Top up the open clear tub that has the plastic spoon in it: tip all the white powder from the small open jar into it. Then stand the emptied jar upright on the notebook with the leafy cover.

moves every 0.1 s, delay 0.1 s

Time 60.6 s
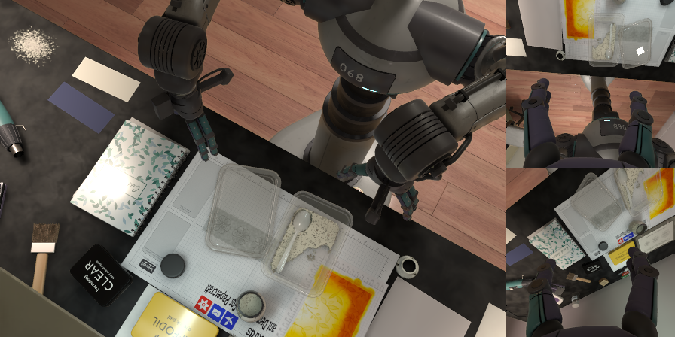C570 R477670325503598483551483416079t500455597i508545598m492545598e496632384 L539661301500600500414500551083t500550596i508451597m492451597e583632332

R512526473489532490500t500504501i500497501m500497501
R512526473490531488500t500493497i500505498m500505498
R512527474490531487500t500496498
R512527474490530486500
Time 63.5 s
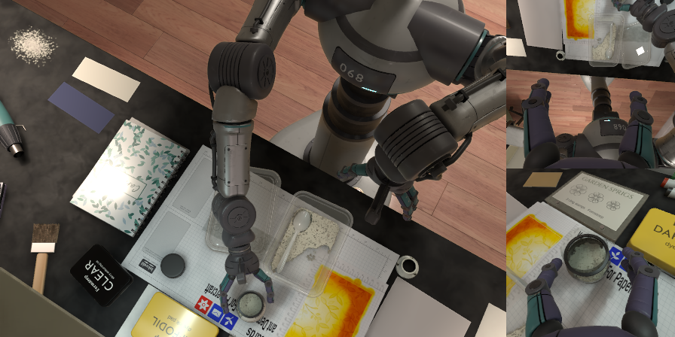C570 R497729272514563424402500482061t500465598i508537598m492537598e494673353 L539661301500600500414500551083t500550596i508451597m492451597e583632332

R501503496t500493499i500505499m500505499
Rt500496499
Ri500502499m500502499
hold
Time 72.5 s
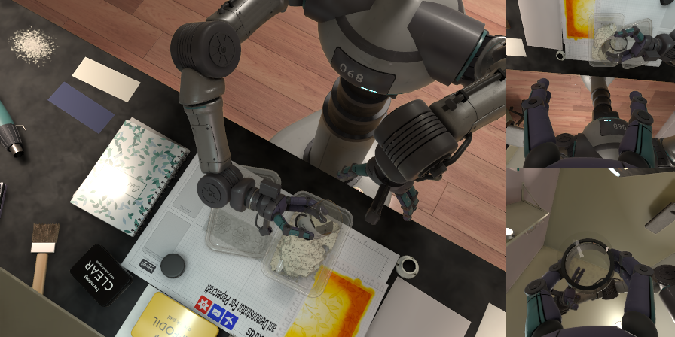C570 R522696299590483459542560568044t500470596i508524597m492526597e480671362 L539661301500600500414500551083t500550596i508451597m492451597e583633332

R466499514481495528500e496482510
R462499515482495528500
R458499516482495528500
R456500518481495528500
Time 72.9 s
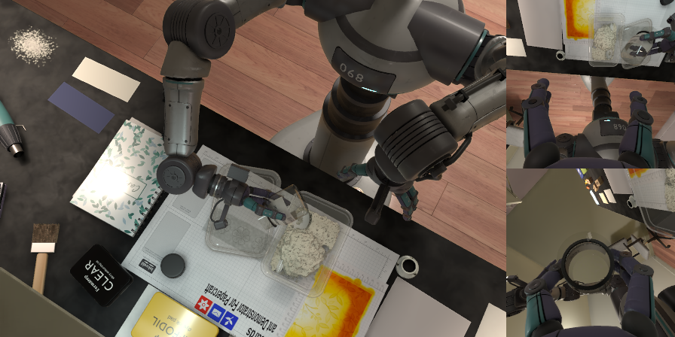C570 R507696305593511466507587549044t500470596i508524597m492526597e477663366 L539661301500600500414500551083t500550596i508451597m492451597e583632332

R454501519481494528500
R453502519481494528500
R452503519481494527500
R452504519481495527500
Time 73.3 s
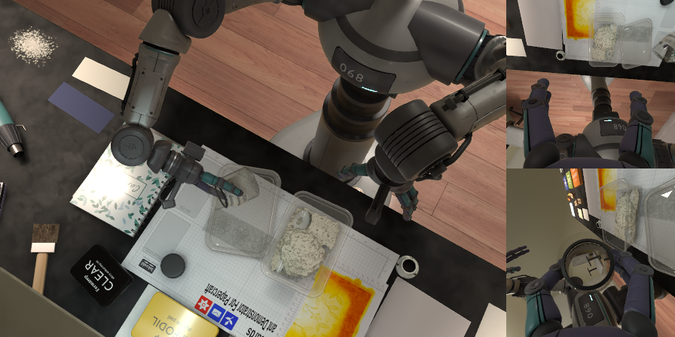C570 R487698313585540466466592521044t500470596i508524597m492526597e474659373 L539661301500600500414500551083t500550596i508451597m492451597e583632332

R453506520480495527500
R454507520480494527500
R456509519480494527500
R458511517480494527500
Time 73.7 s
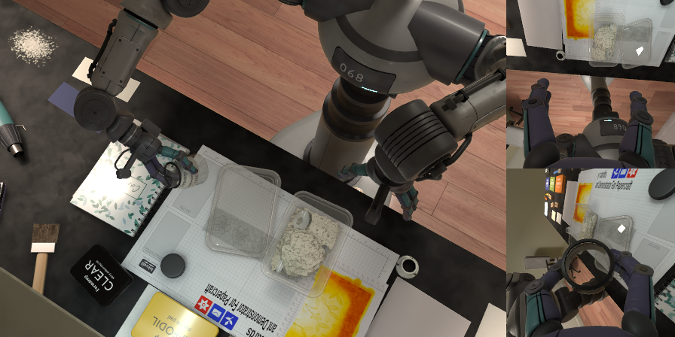C570 R466700321568560457432573492044t500470596i508524597m492526597e469657381 L539661301500600500414500551083t500550596i508451597m492451597e583632332

R461513516479494526500
R464516516479494526500
R469519514479494526500
R474522512480495525500
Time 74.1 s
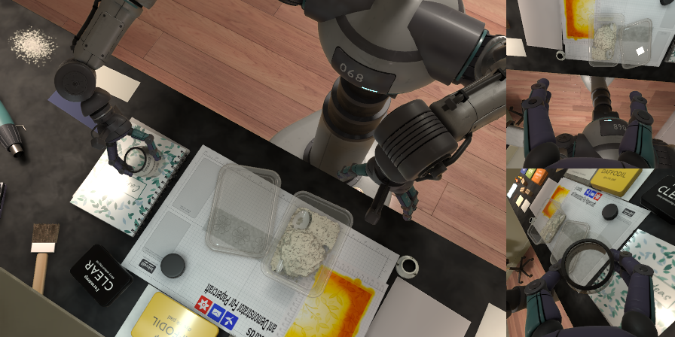C570 R449706328547567442412535468044t500470596i508524597m492526597e464659391 L539661301500600500414500551083t500550596i508451597m492451597e583632332

R479531509485496519500
R483538507491498511500
R490533504496499505500
R497521501
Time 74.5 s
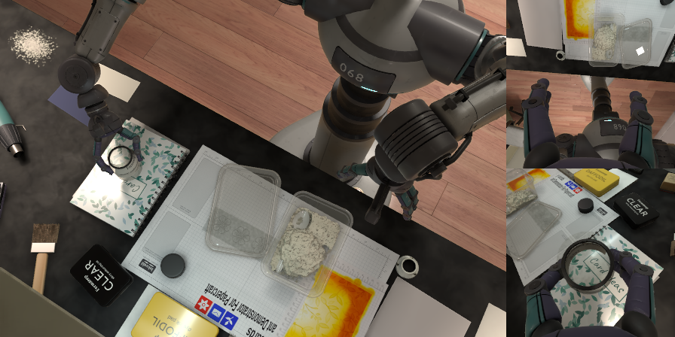C570 R439719331533563430409502459044t500470596i508524597m492526597e459667398 L539661301500600500414500551083t500550596i508451597m492451597e583632332

R501509500
hold
hold
hold
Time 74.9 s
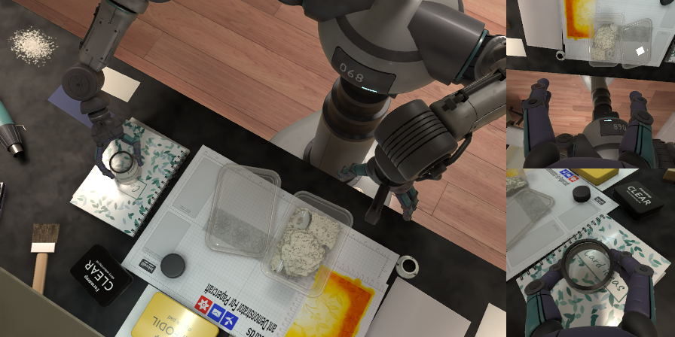C570 R438725332532563429409500458044t500470596i508524597m492526597e458671397 L539661301500600500414500551083t500550596i508451597m492451597e583632332

hold
hold
hold
hold
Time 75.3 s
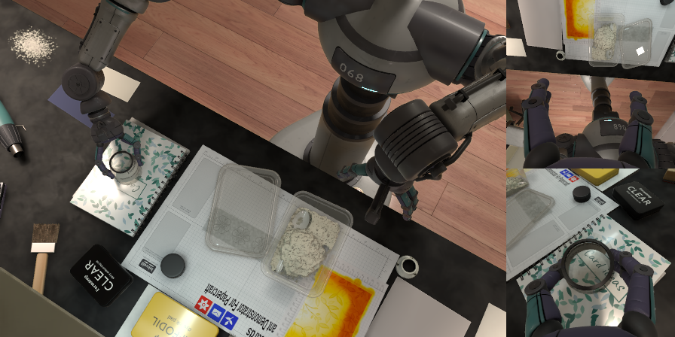C570 R438725332532563429409500458044t500470596i508524597m492526597e458671397 L539661301500600500414500551083t500550596i508451597m492451597e583632332

hold
hold
hold
hold
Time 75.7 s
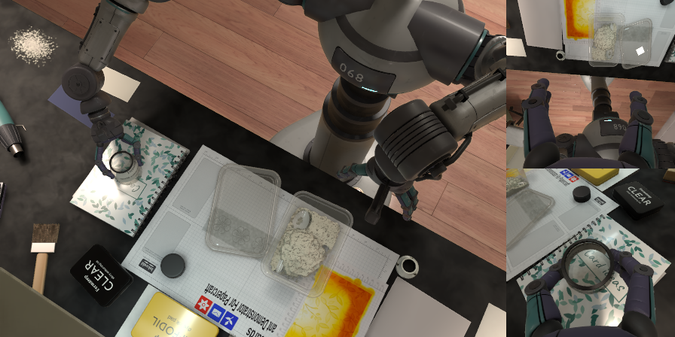C570 R438725332532563429409500458044t500470596i508524597m492526597e458671397 L539661301500600500414500551083t500550596i508451597m492451597e583632332

hold
hold
hold
hold
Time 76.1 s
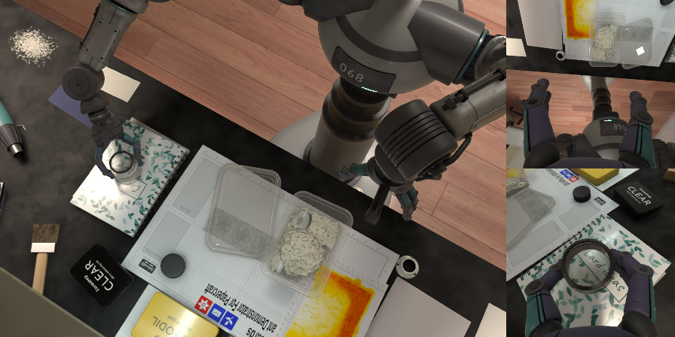C570 R438725332532563429409500458044t500470596i508524597m492526597e458671397 L539661301500600500414500551083t500550596i508451597m492451597e583632332

hold
hold
hold
hold
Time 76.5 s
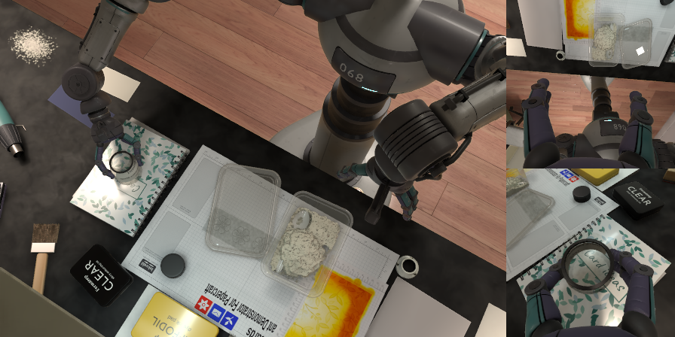C570 R438725332532563429409500458044t500470596i508524597m492526597e458671397 L539661301500600500414500551083t500550596i508451597m492451597e583632332

hold
hold
hold
hold
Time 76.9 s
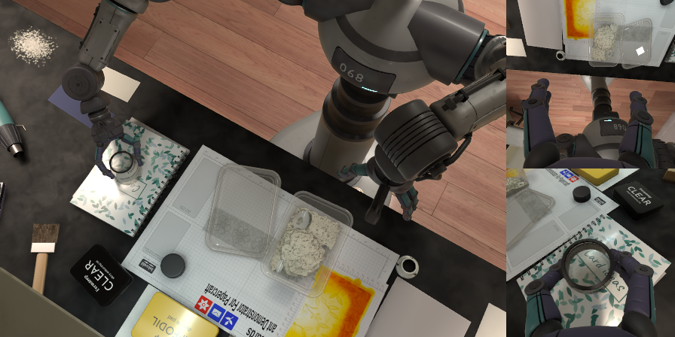C570 R438725332532563429409500458044t500470596i508524597m492526597e458671397 L539661301500600500414500551083t500550596i508451597m492451597e583632332

hold
hold
hold
hold
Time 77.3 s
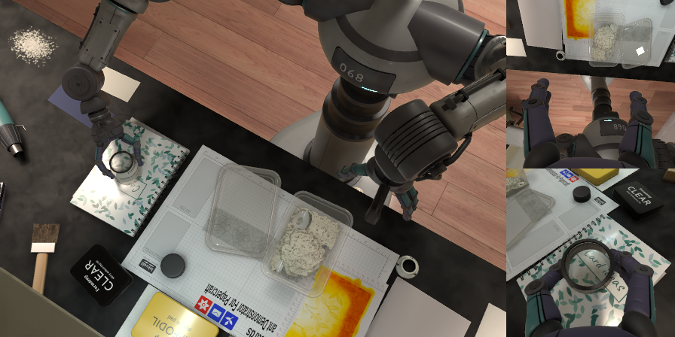C570 R438725332532563429409500458044t500470596i508524597m492526597e458671397 L539661301500600500414500551083t500550596i508451597m492451597e583632332

hold
hold
hold
hold
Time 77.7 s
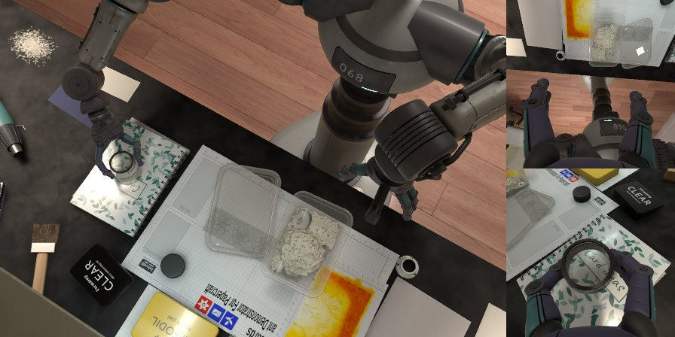C570 R438725332532563429409500458044t500470596i508524597m492526597e458671397 L539661301500600500414500551083t500550596i508451597m492451597e583632332

hold
hold
hold
hold
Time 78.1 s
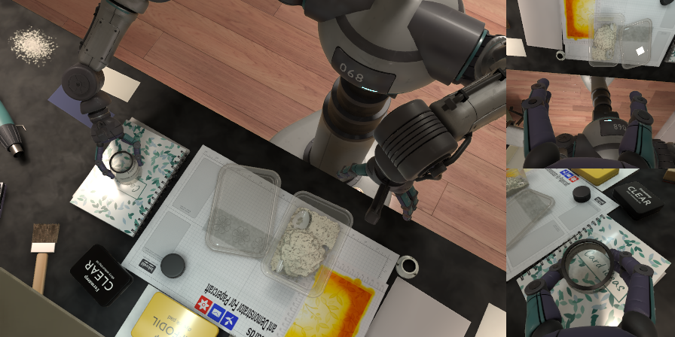C570 R438725332532563429409500458044t500470596i508524597m492526597e458671397 L539661301500600500414500551083t500550596i508451597m492451597e583632332

hold
hold
R500501500
R500504500
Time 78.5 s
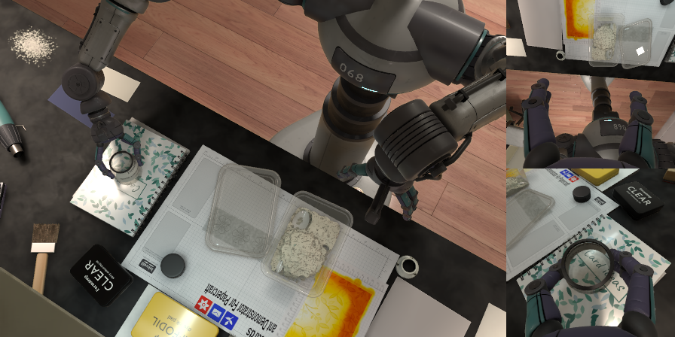C570 R438725332532563429409500458044t500470596i508524597m492526597e458671397 L539661301500600500414500551083t500550596i508451597m492451597e583632332

R500505500
R500505500
R500505500
R500506500
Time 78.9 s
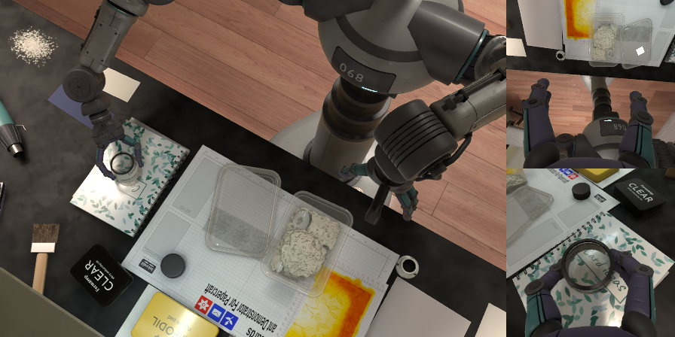C570 R438727332532563429409500458044t500470596i508524597m492526597e458672397 L539661301500600500414500551083t500550596i508451597m492451597e583632332

R500500500
hold
hold
hold
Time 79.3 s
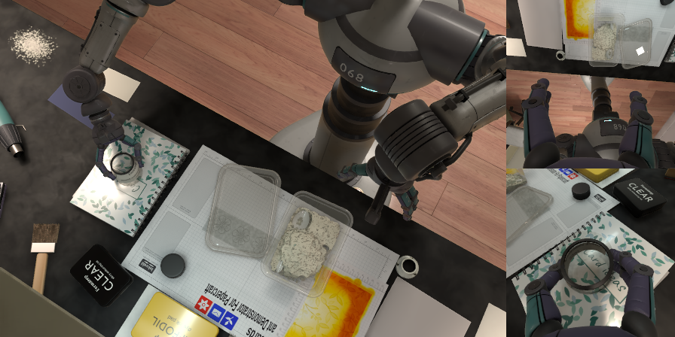C570 R438727332532563429409500458044t500470596i508523596m492526596e458672397 L539661301500600500414500551083t500550596i508451597m492451597e583632332

hold
hold
hold
Rt500511499i500492499m500492499
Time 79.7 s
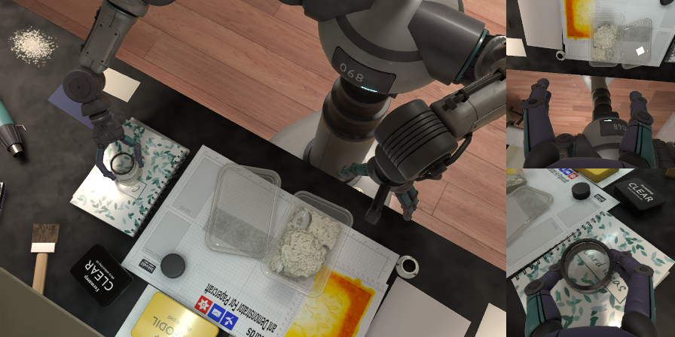C570 R438727332532563429409500458044t500470596i508523596m492526596e458672397 L539661301500600500414500551083t500550596i508451597m492451597e583632332

Rt500499500i500499500m500499500
Ri500501500m500501500
hold
R501500500t500500501i500501500m500501500
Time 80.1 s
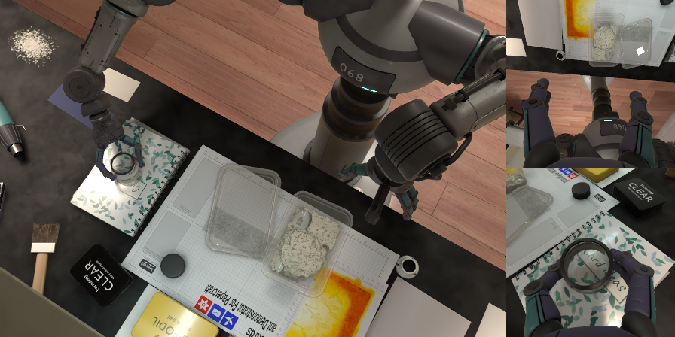C570 R438727332532563429409500458047t500468596i508525597m492527596e458672397 L539661301500600500414500551083t500550596i508451597m492451597e583632332

Rt500499500i500501500m500501500
Rt500496500i500505500m500505500
Rt500493499i500511500m500509500
Rt500490500i500514500m500512500
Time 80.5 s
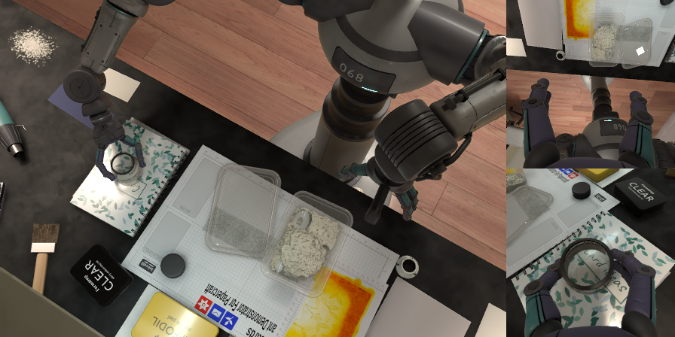C570 R438727332532563429409500458050t500466596i508526597m492528596e458672397 L539661301500600500414500551083t500550596i508451597m492451597e583632332

Rt500490500i500514500m500512500
hold
Rt500498500
Rm500502500
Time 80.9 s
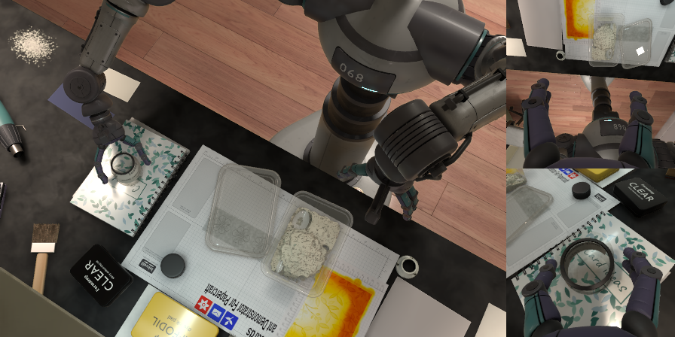C570 R438727332532563429409500458075t500455596i508542597m492541597e458672397 L539661301500600500414500551083t500550596i508451597m492451597e583632332

Rt500501500
hold
hold
R499498504
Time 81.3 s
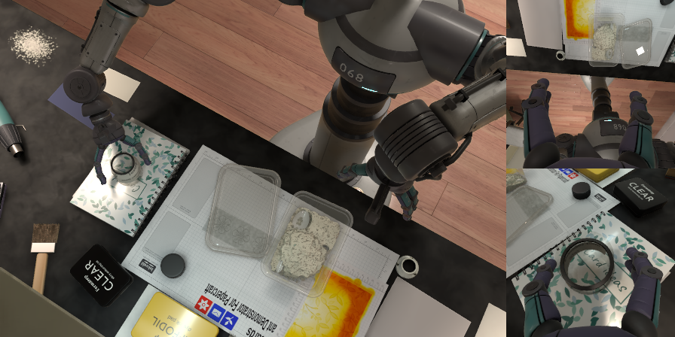C570 R438727332532563429409500458076t500456596i508543597m492543596e458672397 L539661301500600500414500551083t500550596i508451597m492451597e583632332

R496496509
R493490516
R489483524
R489476527
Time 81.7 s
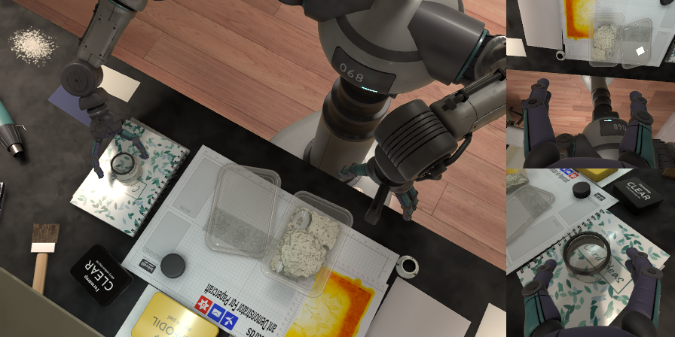C570 R437725335532563429409500458076t500456596i508543597m492544596e458671400 L539661301500600500414500551083t500550596i508451597m492451597e583632332

R490471525
R492471519
R494476513
R497484507
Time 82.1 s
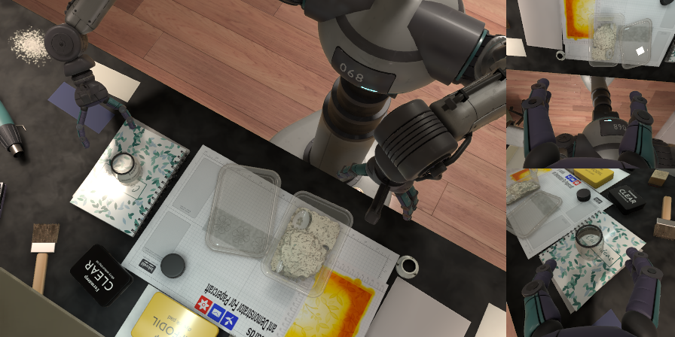C570 R432714346532563429409500459076t500456596i508543597m492544596e459666408 L539661301500600500414500551083t500550596i508451597m492451597e583632332

R499492502
hold
hold
R500500500
